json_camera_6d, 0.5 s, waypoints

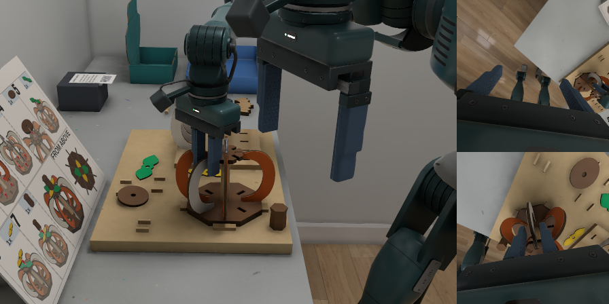R -38 22 939, -3 90 44, -70 -33 63, 25. L 73 -11 534, -2 90 44, -50 -39 77, 110. Base. Camera 563, 2 -90 -44
{"right": {"position": [-0.038, 0.022, 0.939], "rotation": [-0.710, 0.292, -0.642, -0.704, -0.335, 0.626], "gripper": 0.025}, "left": {"position": [0.073, -0.011, 0.534], "rotation": [-0.868, 0.200, -0.455, -0.496, -0.394, 0.774], "gripper": 0.110}, "base": [0.000, 0.000, 0.000]}

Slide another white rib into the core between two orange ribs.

{"right": {"position": [-0.047, -0.046, 0.967], "rotation": [-0.835, 0.224, -0.503, -0.550, -0.382, 0.743], "gripper": 0.025}, "left": {"position": [0.073, -0.010, 0.534], "rotation": [-0.868, 0.200, -0.455, -0.496, -0.394, 0.774], "gripper": 0.110}, "base": [0.000, 0.000, 0.000]}
